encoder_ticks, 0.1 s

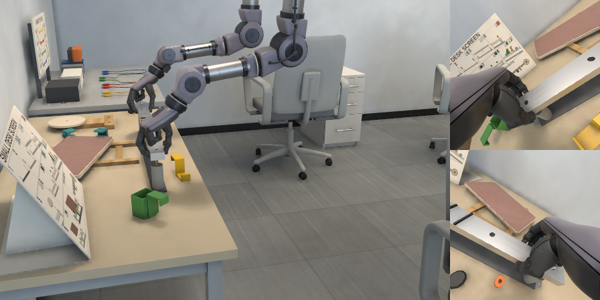R joints -4 0 88 9 -47 -1, 451 -238 869, 0 15 -99, 100 0 0, 35, tips 15 22 124, 23 71 125, 5 71 125, -12 42 57, -28 40 52. L joints -4 -5 87 -5 -46 0, 452 235 870, 0 0 -100, -100 0 0, 35, tips 15 -21 124, 23 -71 125, 5 -71 125, -12 -42 56, -28 -40 51. Torso joints 657. Base. Camera 563 1538 1336, -22 -91 -34, -97 24 -1
1998,2045,3050,2155,1517,2034,35,15,22,124,23,71,125,5,71,125,-12,42,57,-28,40,52,2000,1989,3035,1989,1529,2050,35,15,-21,124,23,-71,125,5,-71,125,-12,-42,56,-28,-40,51,657,0,0,2048

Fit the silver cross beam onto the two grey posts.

2001,2045,3034,2157,1530,2031,20,17,43,119,22,60,122,5,60,121,-11,41,57,-27,39,52,2003,1990,3019,1989,1543,2053,20,17,-43,119,22,-60,123,5,-59,122,-12,-42,56,-27,-40,51,657,0,0,2048
